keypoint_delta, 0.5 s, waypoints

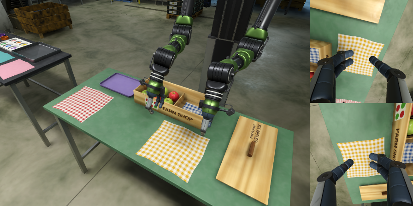R 1 557 636, 1 100 2, 56 -2 83, 37, tips 0 -28 146, 12 26 147, -12 27 147. L 206 556 509, 0 100 1, -43 1 -90, 37, tips 0 28 146, 12 -27 147, -12 -27 147. Base. Camera 772, 0 64 77, 100 0 0

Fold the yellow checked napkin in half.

R500630500497501496502501503t500500500i500499500m500499500 L500631500502500504499500496t500500500i500501500m500501500 B500500500
